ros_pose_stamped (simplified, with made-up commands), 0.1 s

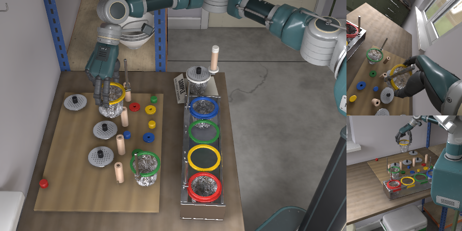R 492 -519 236, 1 0 -100, 83 56 1, 80, tips 15 0 125, 23 95 126, 6 95 125, -10 43 56, -22 42 51. Base. Camera 915 239 1047, -45 -52 -73, -76 65 1
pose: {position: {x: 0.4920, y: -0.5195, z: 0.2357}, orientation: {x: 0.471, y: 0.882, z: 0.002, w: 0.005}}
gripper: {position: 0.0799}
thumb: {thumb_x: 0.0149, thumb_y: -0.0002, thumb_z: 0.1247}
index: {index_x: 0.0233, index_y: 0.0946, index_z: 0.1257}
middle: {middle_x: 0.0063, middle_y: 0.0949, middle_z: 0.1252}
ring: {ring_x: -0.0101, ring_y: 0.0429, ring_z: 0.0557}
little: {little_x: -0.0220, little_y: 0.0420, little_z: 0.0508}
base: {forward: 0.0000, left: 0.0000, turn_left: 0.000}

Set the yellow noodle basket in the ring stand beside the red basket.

pose: {position: {x: 0.4790, y: -0.4943, z: 0.2449}, orientation: {x: 0.348, y: 0.938, z: 0.003, w: 0.004}}
gripper: {position: 0.0651}
thumb: {thumb_x: 0.0162, thumb_y: 0.0223, thumb_z: 0.1247}
index: {index_x: 0.0226, index_y: 0.0831, index_z: 0.1266}
middle: {middle_x: 0.0061, middle_y: 0.0834, middle_z: 0.1250}
ring: {ring_x: -0.0102, ring_y: 0.0432, ring_z: 0.0556}
little: {little_x: -0.0216, little_y: 0.0420, little_z: 0.0507}
